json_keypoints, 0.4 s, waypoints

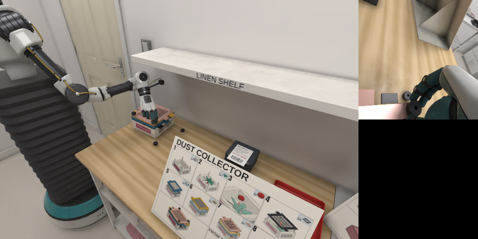R 388 -539 116, 1 0 -100, -37 -93 0, 17, tips 14 31 124, 24 63 125, 6 63 125, -10 43 56, -22 41 51. Base. Camera -51 -1222 647, 56 61 -55, 73 -68 -1
{"arm": {"points": [386.4, -538.6, 235.5, 394.3, -522.0, 115.5, 380.8, -556.2, 115.5], "thumb": [14.1, 31.4, 123.8], "index": [23.8, 63.4, 125.1], "middle": [5.6, 62.9, 125.2], "ring": [-10.0, 43.2, 55.9], "little": [-21.7, 41.4, 50.9]}, "base": [0.0, 0.0, 0.000]}

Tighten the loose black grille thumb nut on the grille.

{"arm": {"points": [387.5, -538.6, 236.6, 398.2, -516.9, 116.6, 376.8, -560.2, 116.6], "thumb": [15.8, 24.0, 124.1], "index": [24.6, 70.4, 125.2], "middle": [5.7, 70.2, 124.6], "ring": [-9.9, 41.3, 58.0], "little": [-21.1, 40.6, 51.9]}, "base": [-0.1, 0.1, 0.000]}
